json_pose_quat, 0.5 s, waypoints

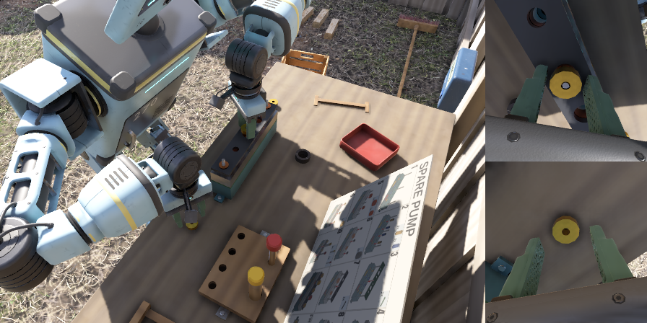R 386 -222 45, 0 0 -100, -46 -89 0, 48. L 386 30 126, 0 0 -100, -84 54 0, 38. Base. Camera 735 -527 784, -35 53 -77, 84 54 -1
{"right": {"position": [0.386, -0.222, 0.045], "rotation": [0.001, 0.972, -0.237, -0.001], "gripper": 0.048}, "left": {"position": [0.386, 0.030, 0.126], "rotation": [0.000, 0.479, -0.878, -0.001], "gripper": 0.038}, "base": [0.000, 0.000, 0.000]}

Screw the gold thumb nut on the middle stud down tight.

{"right": {"rotation": [0.001, 0.970, -0.244, -0.001]}, "left": {"position": [0.387, 0.029, 0.127], "rotation": [0.000, 0.454, -0.891, -0.001], "gripper": 0.000}, "base": [-0.001, 0.000, 0.000]}
